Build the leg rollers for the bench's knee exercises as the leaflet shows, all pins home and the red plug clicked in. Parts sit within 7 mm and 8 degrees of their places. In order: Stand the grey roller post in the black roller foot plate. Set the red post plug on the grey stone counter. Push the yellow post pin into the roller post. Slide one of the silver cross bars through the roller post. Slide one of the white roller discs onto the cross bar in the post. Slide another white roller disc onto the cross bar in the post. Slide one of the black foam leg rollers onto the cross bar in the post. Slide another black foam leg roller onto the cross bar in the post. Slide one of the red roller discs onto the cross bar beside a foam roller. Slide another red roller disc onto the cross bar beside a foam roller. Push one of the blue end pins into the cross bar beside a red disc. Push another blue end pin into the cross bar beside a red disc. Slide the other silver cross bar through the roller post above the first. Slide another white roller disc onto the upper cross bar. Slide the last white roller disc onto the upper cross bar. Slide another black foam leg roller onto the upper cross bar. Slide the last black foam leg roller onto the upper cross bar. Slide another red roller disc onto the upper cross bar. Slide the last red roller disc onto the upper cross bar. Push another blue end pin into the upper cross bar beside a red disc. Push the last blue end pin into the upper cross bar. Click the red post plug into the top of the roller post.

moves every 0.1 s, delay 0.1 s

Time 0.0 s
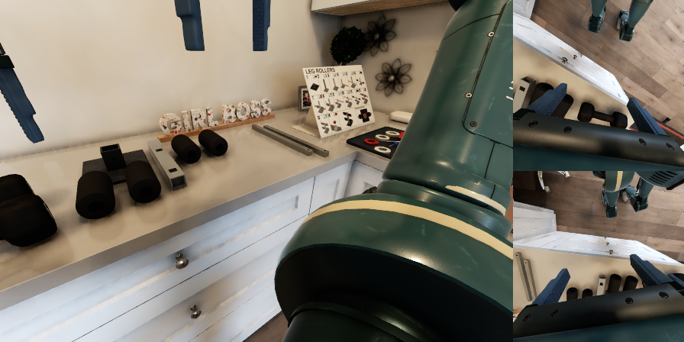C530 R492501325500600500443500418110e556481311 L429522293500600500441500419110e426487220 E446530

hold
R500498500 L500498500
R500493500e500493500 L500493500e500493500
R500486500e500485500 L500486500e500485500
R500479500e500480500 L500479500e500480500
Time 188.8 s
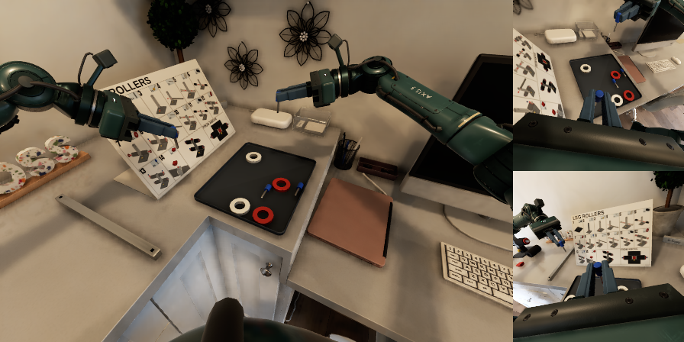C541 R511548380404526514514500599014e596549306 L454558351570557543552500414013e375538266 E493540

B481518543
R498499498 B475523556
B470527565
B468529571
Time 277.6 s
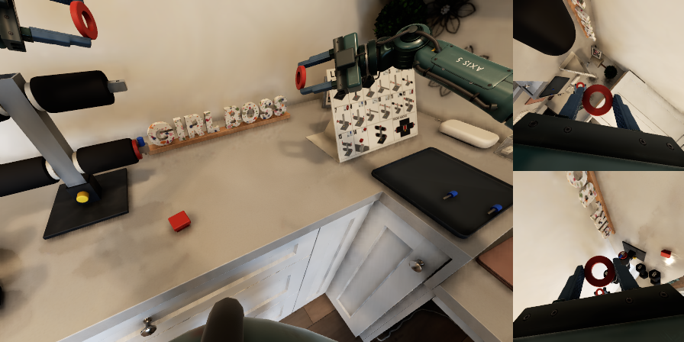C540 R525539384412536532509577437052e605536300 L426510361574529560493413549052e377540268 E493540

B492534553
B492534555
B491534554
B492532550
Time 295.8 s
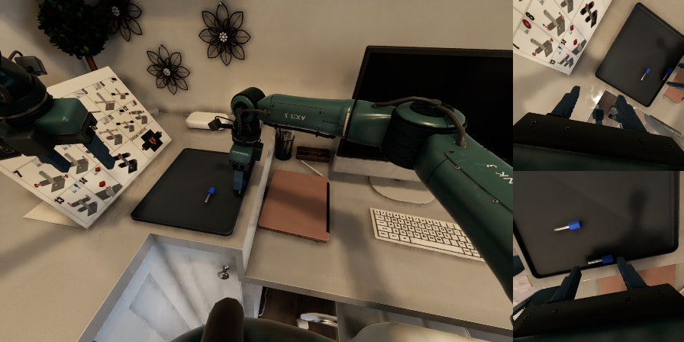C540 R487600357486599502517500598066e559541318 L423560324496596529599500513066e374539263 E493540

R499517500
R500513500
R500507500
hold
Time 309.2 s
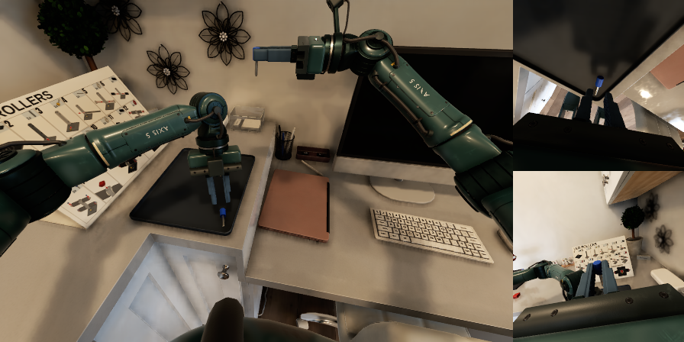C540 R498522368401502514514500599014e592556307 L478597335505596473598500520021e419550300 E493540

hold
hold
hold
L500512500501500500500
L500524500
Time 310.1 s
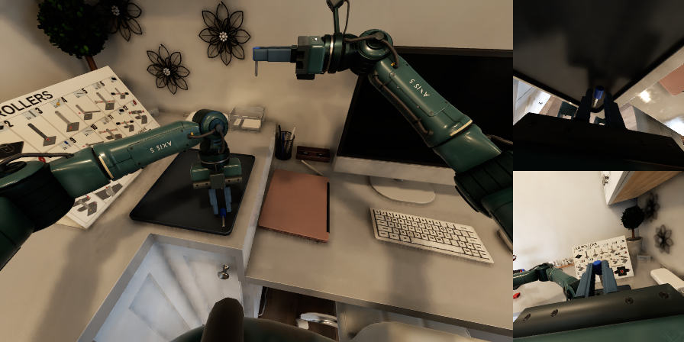C540 R498522368401502515515500599014e592556307 L478607335505596474598500520021e419555299 E493540

hold
hold
L500501500
L500503500
L500504500
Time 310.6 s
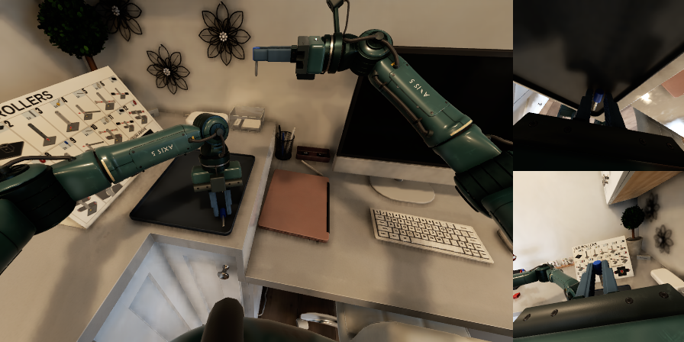C540 R498522368401502514515500599014e592556307 L478608335505596474598500520021e419555299 E493540

L500504500
L500500500
hold
hold
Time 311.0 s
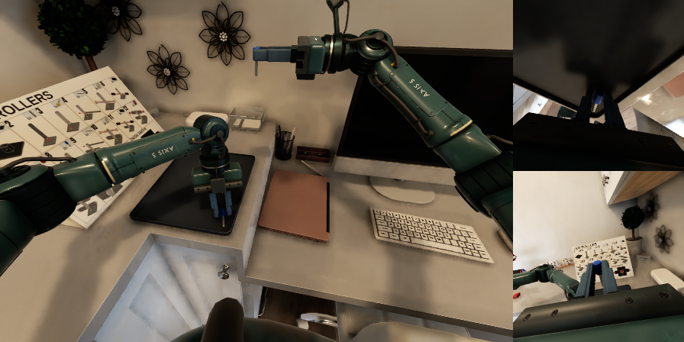C540 R498522368401502514515500599014e592556307 L478608335505596474598500520021e419555299 E493540

hold
hold
hold
L500500500500500500479
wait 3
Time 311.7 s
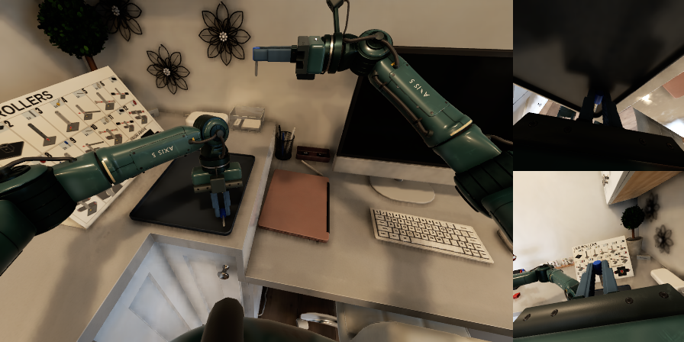C540 R498522368401502514515500599014e592556307 L478608335505596474598500520014e419556299 E493540

hold
hold
L500484500
L498468501501501499500
L494458506507504497500
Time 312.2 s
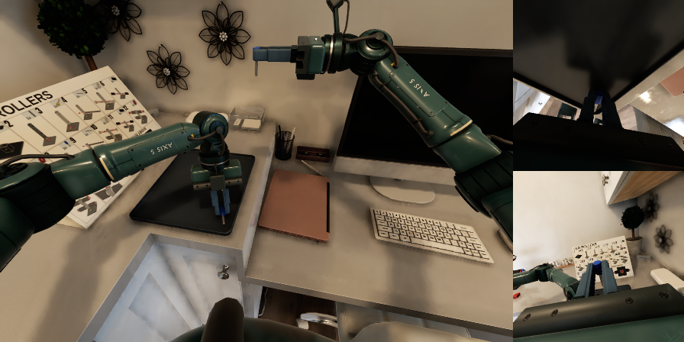C540 R498522368401502514515500599014e592556307 L478604335506596474598500520013e419555299 E493540

L488455512512508494500
L481452519518512492500
L477449523523515490500
L476447525526516489500
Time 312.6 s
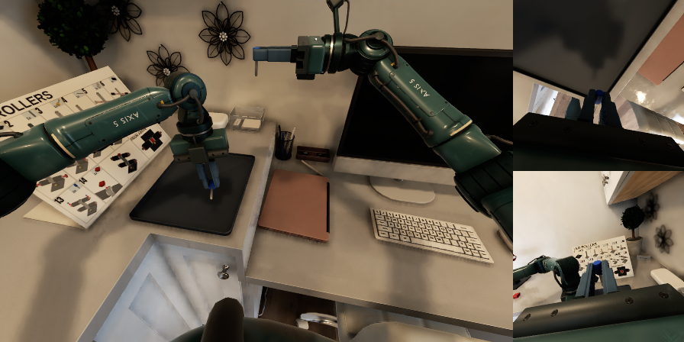C540 R498522368401502514514500599014e592556307 L471582342514599498599486502013e407544295 E493540

L476447525526516489500
L476447525526516489500
L477447524525516489500
L477445524525516489500
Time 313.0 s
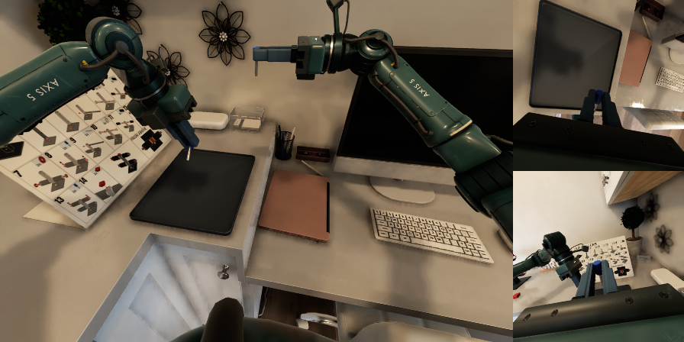C540 R498522368401502514514500599014e592556307 L461559353533590529592475471013e394539287 E493540

L477444523526516489500
L477444523526516489500
L477444522526516489500
L477443522526516489500
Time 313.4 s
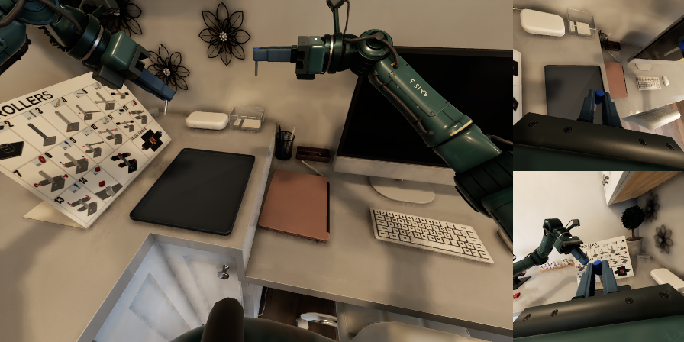C540 R498522368401502515515500599014e592556307 L451535362556568548578477442013e388539282 E493540

L477443521526516489500
L478447519524515490500
L479449517523514490500
L483457514520511492500
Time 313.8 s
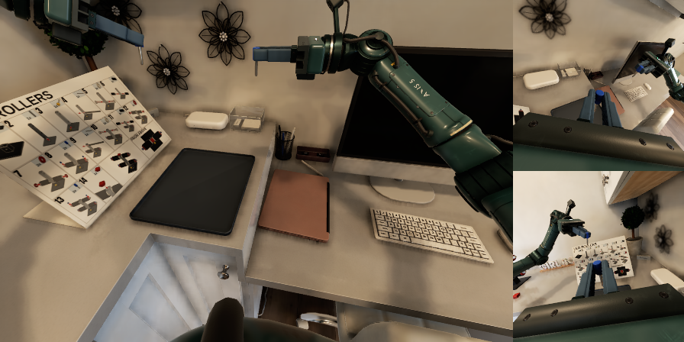C540 R498522368401502515515500599014e592556307 L442515369574543553562489422013e389539283 E493540

L487467511516509494500
L493481506509505496500
hold
hold
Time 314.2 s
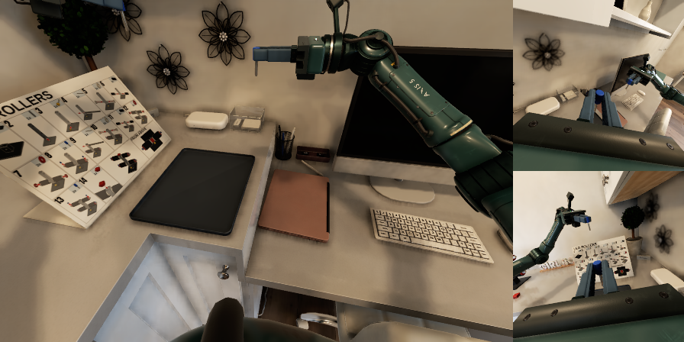C540 R498522368401502515515500599014e592556307 L437503373582526551553500415013e393536286 E493540

hold
B500500501
B497502507
B493505518
B487509532
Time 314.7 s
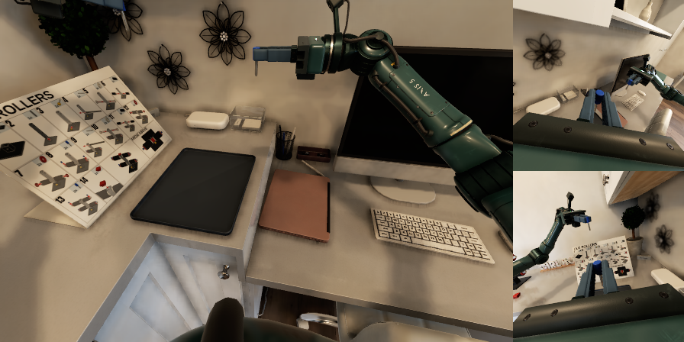C541 R498522368401502514514501599014e592556307 L438503373582527551553500415013e393536286 E493540

B481513545
B476516556
B473518564
B470519571
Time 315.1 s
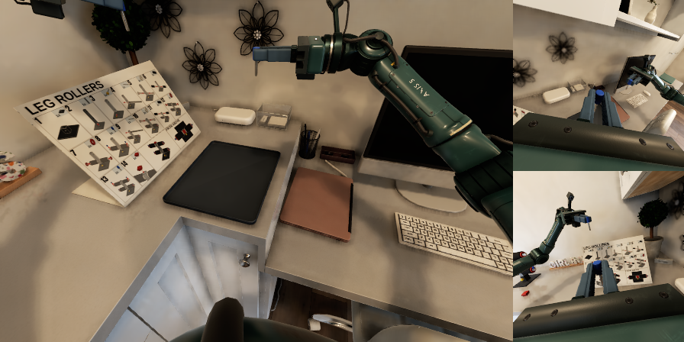C541 R498522368401502514514500599014e592556307 L438503373582527551553500415013e393536286 E493540

B469520575
B468521577
B468520576
B469519573
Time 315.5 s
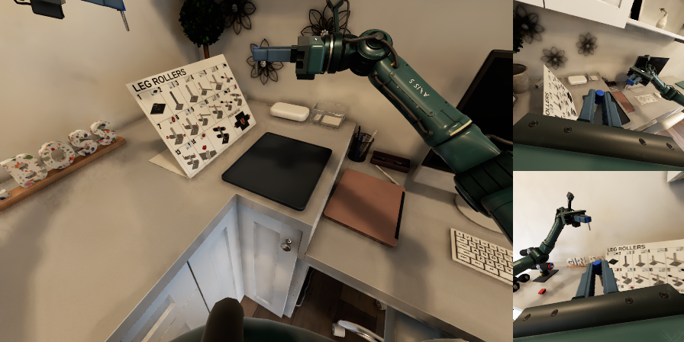C540 R498522368401502514514500599014e592556307 L437503373582527551553500415013e393536286 E493540

B472518568
B476516560
B480514550
B484511538
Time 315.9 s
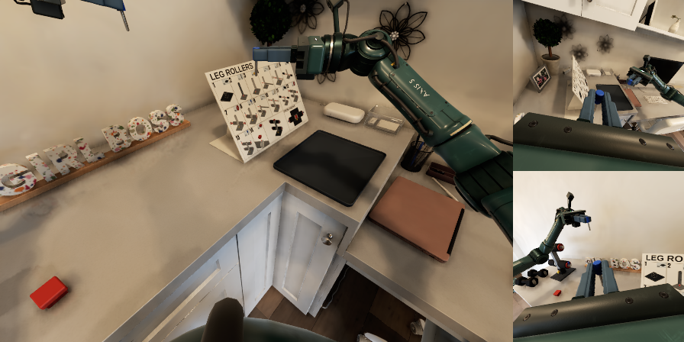C540 R498522368401502514514500599014e593556307 L437503373582526551553500415013e394536287 E493540

B490507524
B496503511
B499503507
B498507514
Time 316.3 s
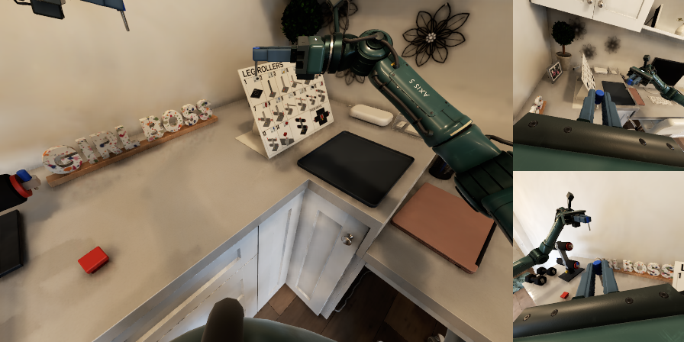C540 R498522368401502515515500599014e593556307 L438503373582526551553500415013e394536287 E493540

B496513527
B494519540
B492525551
B490529560
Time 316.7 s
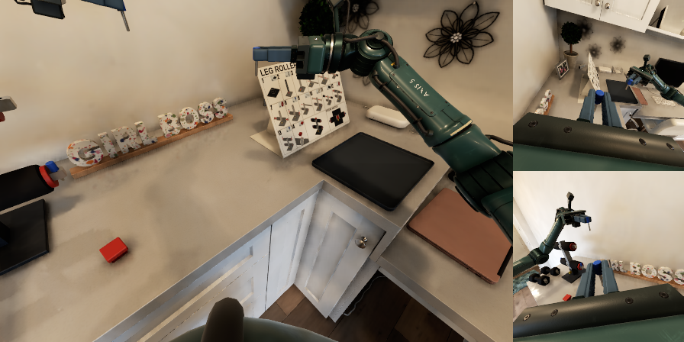C540 R498522368401502514514500599014e589556308 L437503373582527551553500415013e390536283 E493540

B489532566
B488534571
B488535574
B488535574
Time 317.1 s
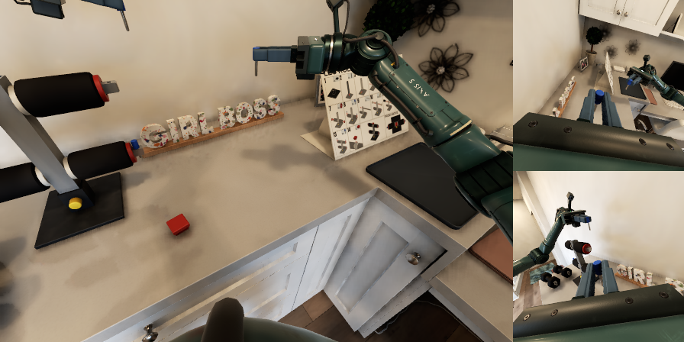C540 R498522368401502514514500599014e588556309 L437503373582527551553500415013e390536283 E493540

B488535574
B488533569
B490530562
B491526555
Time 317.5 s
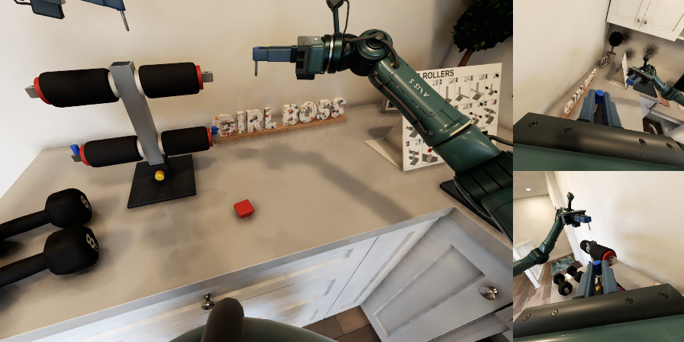C540 R498522368401502514514500599014e593556307 L437503373582526551553499415013e394536286 E493540

B493521546
B495515534
B497510521
hold
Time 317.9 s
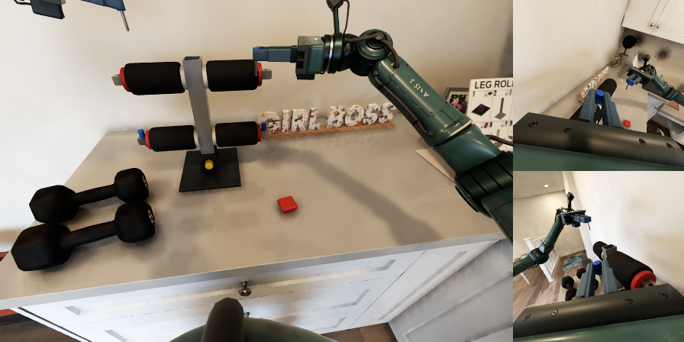C540 R498522368401502514514500599014e593556307 L438503373582526551553500415013e394536287 E493540

hold
hold
hold
hold
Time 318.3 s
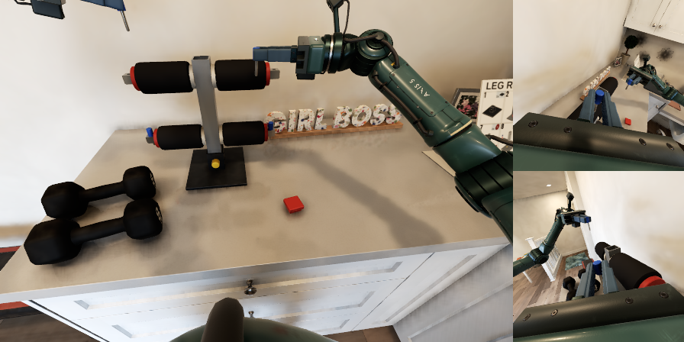C540 R498522368401502515515500599014e592556307 L438503373582527551553500415013e393536286 E493540

R505497510 L492509504
R512494522500500499500 L485518509
R516491532 L479526514500501500500
R517490536501501498500 L478529515
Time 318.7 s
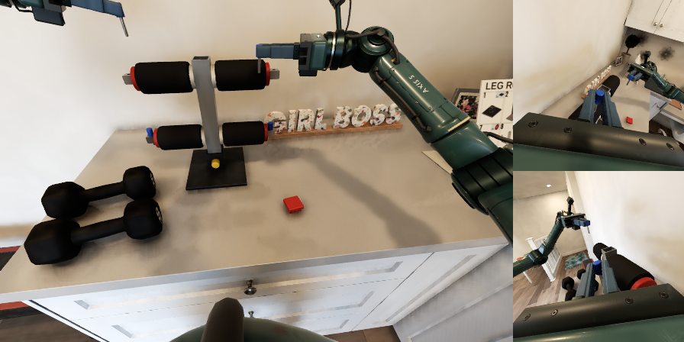C540 R500521373401502514514500599014e590554308 L435507375582527551553500415013e393537287 E493540

R517494534 L482527511
R514498527 L487522507
R509506517500501500500 L492519504500500501500
R505511509500501499500 L496516503
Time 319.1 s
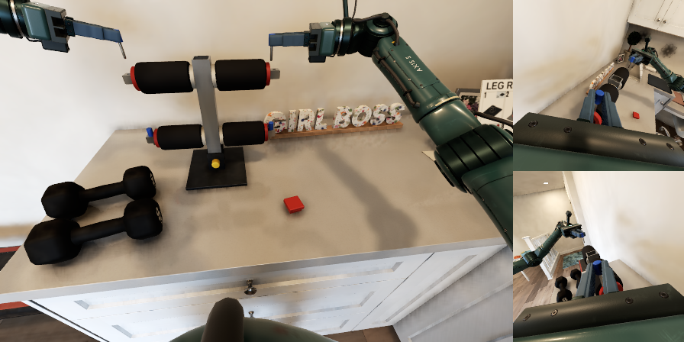C540 R507518387401504515515499599014e581547313 L427519380582527550552500415013e394540287 E493540

R503509504 L499510501
L499504500
hold
hold
